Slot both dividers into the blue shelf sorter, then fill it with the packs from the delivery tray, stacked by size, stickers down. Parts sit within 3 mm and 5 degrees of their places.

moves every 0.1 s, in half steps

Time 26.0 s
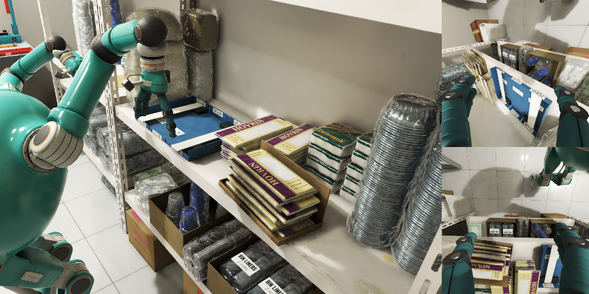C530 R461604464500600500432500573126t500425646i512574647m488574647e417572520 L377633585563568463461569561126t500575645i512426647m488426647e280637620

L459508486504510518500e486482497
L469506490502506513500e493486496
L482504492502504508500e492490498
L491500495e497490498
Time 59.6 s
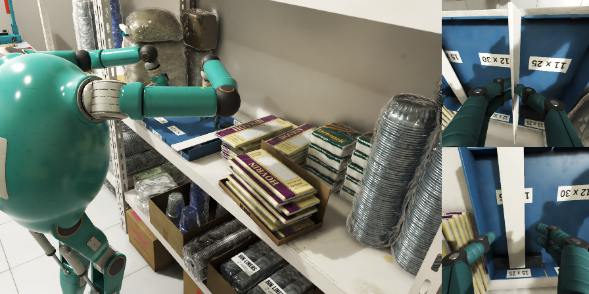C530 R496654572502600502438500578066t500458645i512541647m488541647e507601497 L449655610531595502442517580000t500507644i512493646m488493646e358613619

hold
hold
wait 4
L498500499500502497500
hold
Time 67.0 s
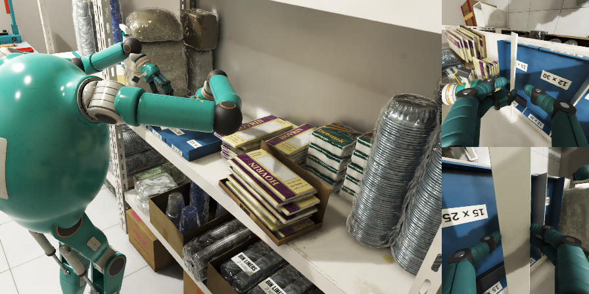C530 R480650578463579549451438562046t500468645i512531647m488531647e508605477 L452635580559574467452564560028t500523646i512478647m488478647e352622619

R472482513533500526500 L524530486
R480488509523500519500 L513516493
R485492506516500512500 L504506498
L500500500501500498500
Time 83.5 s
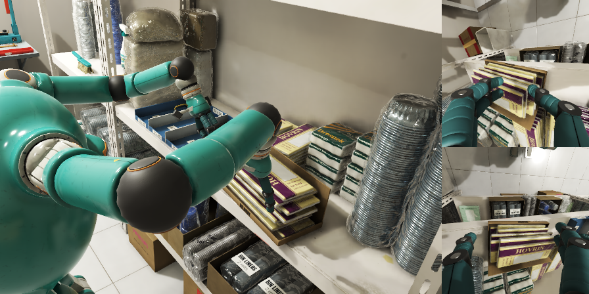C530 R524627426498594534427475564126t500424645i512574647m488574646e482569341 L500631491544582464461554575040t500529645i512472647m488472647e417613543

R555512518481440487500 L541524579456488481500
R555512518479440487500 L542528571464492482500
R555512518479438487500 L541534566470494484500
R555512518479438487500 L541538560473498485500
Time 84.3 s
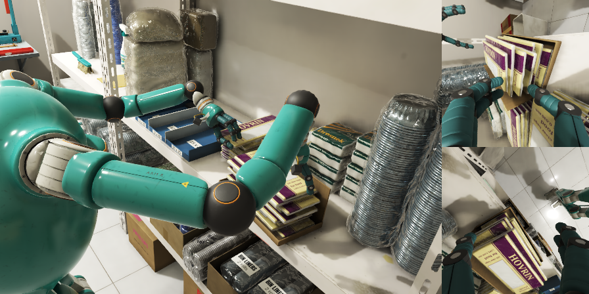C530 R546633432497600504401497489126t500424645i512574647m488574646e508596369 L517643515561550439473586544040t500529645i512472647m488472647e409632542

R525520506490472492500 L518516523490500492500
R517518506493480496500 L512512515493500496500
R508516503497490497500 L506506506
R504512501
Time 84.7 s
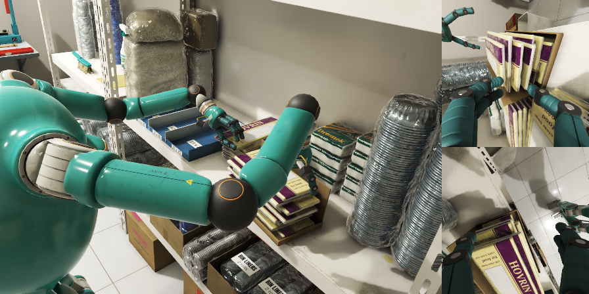C530 R549636433500600500403500477126t500424645i512574646m488574646e509598374 L519645518562546437476588540040t500529645i512472647m488472647e411633540

R500508500
hold
hold
Lt500500501
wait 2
L501500503t500501500
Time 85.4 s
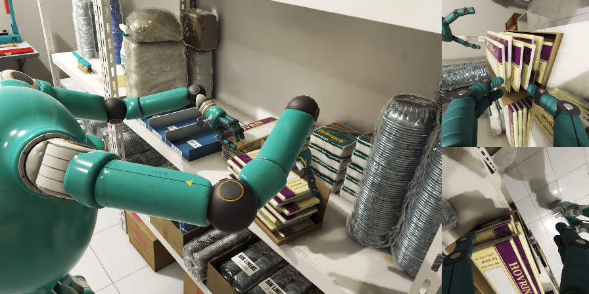C530 R549637433500600500403500477126t500424645i512574646m488574646e509598373 L519645518562546437475588540039t500529646i512472647m488472647e411632540

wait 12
Lt500501499
hold
hold
hold
hold
Lt500500501
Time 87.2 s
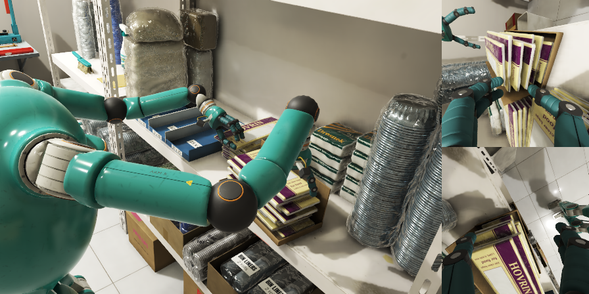C530 R549637433500600500403500477126t500424645i512574647m488574646e509598373 L519645518562546437475588540040t500529645i512472647m488472647e411632540

hold
hold
hold
hold
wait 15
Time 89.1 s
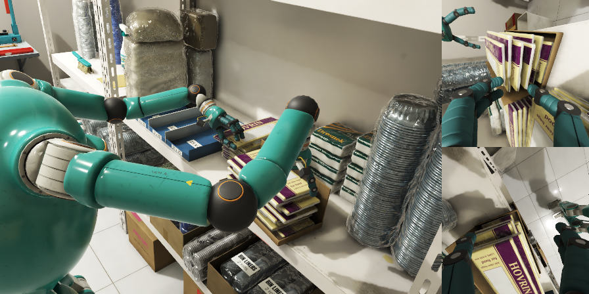C530 R549637433500600500403500477126t500424645i512574646m488574646e509598373 L519645518562546437475588540040t500529646i512472647m488472647e411632540

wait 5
Lt500500499
hold
hold
Lt500501500
hold
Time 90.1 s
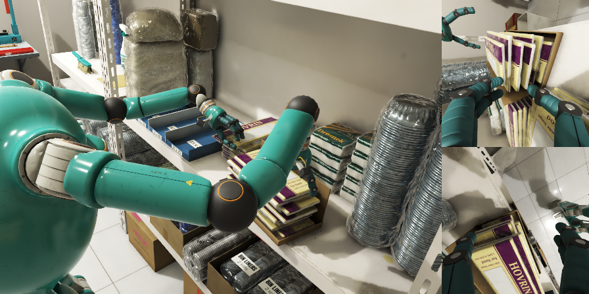C530 R549637433500600500403500477126t500424645i512574646m488574646e509598373 L519645518562546437475588540040t500529645i512472647m488472647e411632540

hold
hold
Lt500500501
hold
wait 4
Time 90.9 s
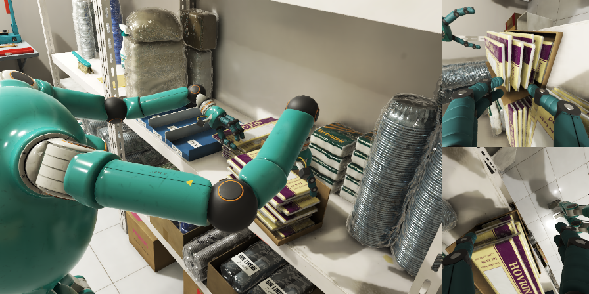C530 R549637433500600500403500477126t500424645i512574646m488574646e509598373 L519645518562546437476588540040t500529646i512472647m488472647e411632540

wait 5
Lt500500499
hold
hold
hold
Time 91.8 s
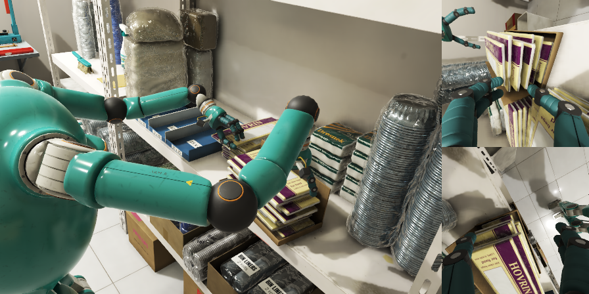C530 R549637433500600500403500477126t500424645i512574646m488574646e509598373 L519645518562546437476588540040t500529645i512472647m488472647e411632540

hold
hold
hold
Lt500500501
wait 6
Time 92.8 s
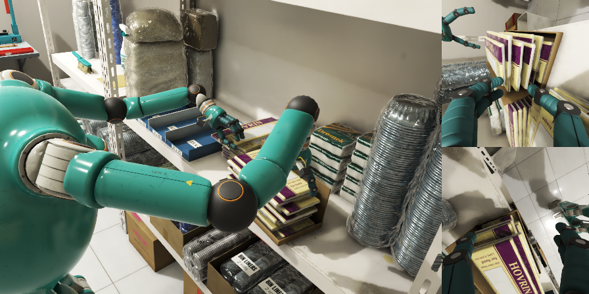C530 R549637433500600500403500477126t500424645i512574646m488574646e509598373 L519645518562546437475588540040t500529646i512472647m488472647e411632540

hold
hold
hold
Lt500500499
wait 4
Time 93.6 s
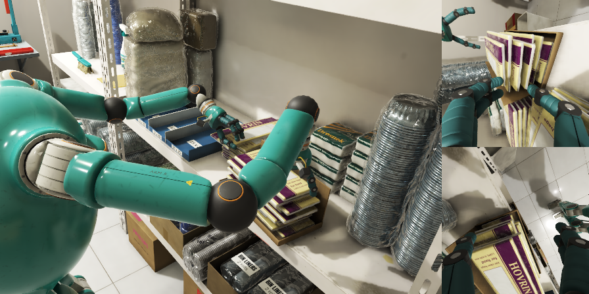C530 R549637433500600500403500477126t500424645i512574646m488574646e509598373 L519645518562546437475588540040t500529645i512472647m488472647e411632540

hold
Lt500500501
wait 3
Lt500501500
hold
hold
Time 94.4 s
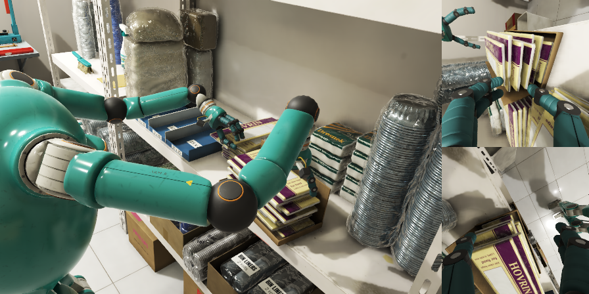C530 R549637433500600500403500477126t500424645i512574646m488574646e509598373 L519645518562546437475588540040t500529646i512472647m488472647e411632540

hold
hold
hold
Lt500500499
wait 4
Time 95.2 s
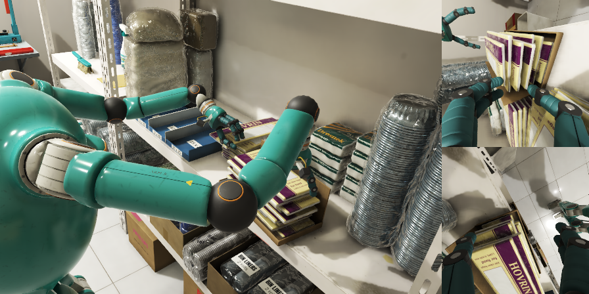C530 R549637433500600500403500477126t500424645i512574646m488574646e509598373 L519645518562546437475588540040t500529645i512472647m488472647e411632540

hold
hold
Lt500500501
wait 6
Lt500501500
hold
hold
hold
hold
Lt500500499
hold
hold
hold
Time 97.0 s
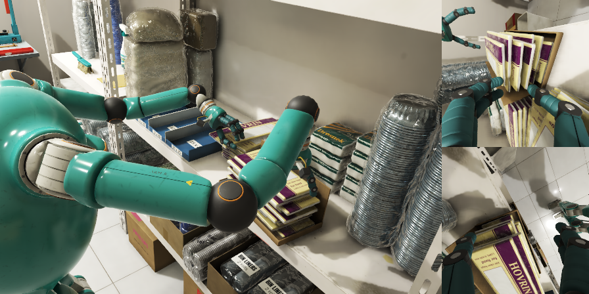C530 R549637433500600500403500477126t500424645i512574647m488574646e509598373 L519645518562546437475588540040t500529646i512472647m488472647e411632540

hold
hold
Lt500500501
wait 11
Lt500500499
hold
hold
Lt500501500
hold
hold
hold
hold
hold
Lt500500501
hold
hold
hold
hold
hold
hold
hold
Lt500500499
hold
L497496497
L492492493501500498500
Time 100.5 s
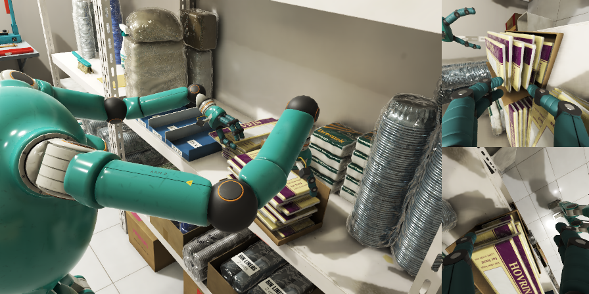C530 R549637433500600500403500477126t500424645i512574646m488574646e509598373 L519645517562546437476588540040t500529645i512472647m488472647e410632540

L483486488506504496500
L473486480515508492500
L458490467528516486500
L449500458539524479500
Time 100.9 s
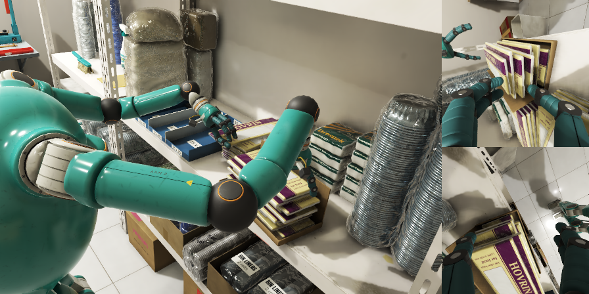C530 R549637433500600500403500477126t500424645i512574647m488574646e509598373 L512642512561551439487582555040t500529645i512472647m488472647e406635543

L447512455545530473500e463514522
R500500500500498500500 L453530457548532470500
L468554464544532468500
R500500500500500500500 L484574472537532470500
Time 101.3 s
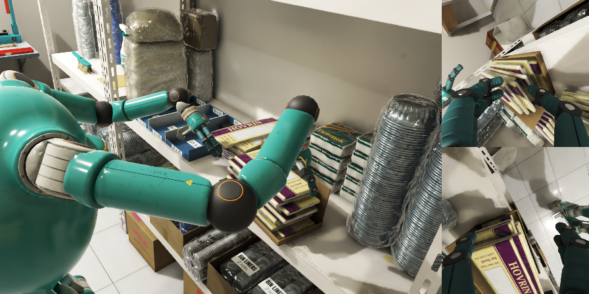C530 R549637433500600500403500476126t500424645i512574646m488574646e509598373 L503651504560557443519559579040t500529645i512472647m488472647e398639546

L496584480530528474500
L504582487524522478500
L508572488515514486500
L510554489506506494500
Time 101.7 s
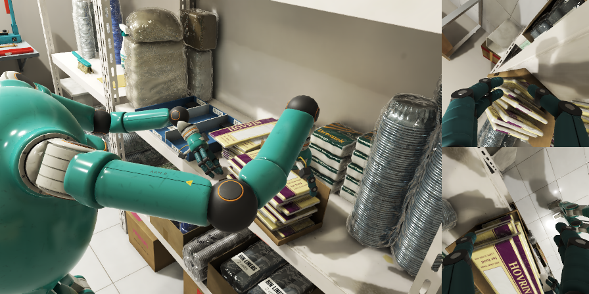C530 R549637433500600500403500477126t500424645i512574646m488574646e509598373 L504668501559558443537543582040t500529645i512472647m488472647e396646542

L511536487
L509520484
L503508480
L499502478500500500500
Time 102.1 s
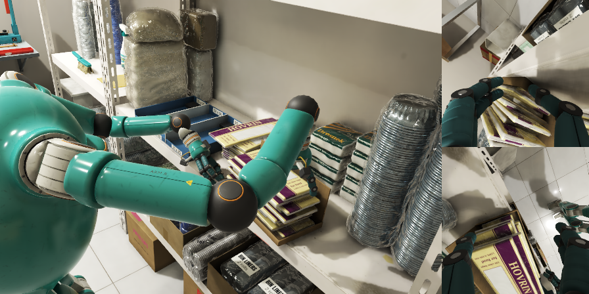C530 R549637433500600500403500477126t500424645i512574647m488574646e509598373 L505671498560558444537542583042t500531645i512472647m488472647e397648539

L496502475
L494502473t500497500
L496502469t500495500
L496500469t500494500
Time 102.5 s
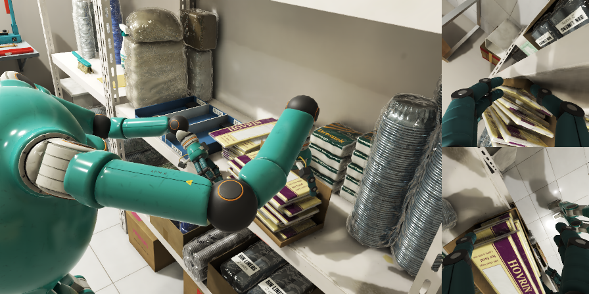C530 R549637433500600500403500477126t500424645i512574646m488574646e509598373 L504671494560558444537542583044t500534646i512472647m488472647e397649539

L494500468t500493500
L494500473t500492500
L496500475t500491499
L498500480
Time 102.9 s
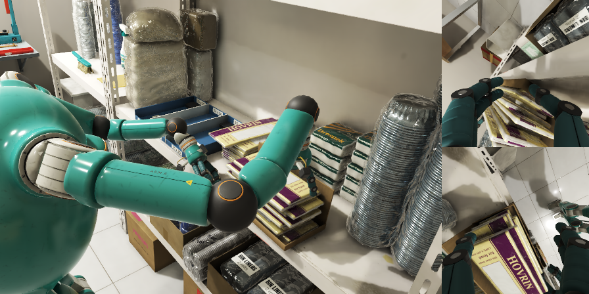C530 R549637433500600500403500477126t500424645i512574647m488574646e509598373 L503671490560558444537542583042t500531646i512472647m488472647e396650538

Lt500492499
Lt500492499
L499498491
hold
Lt500493498
hold
R503502499 L500496494
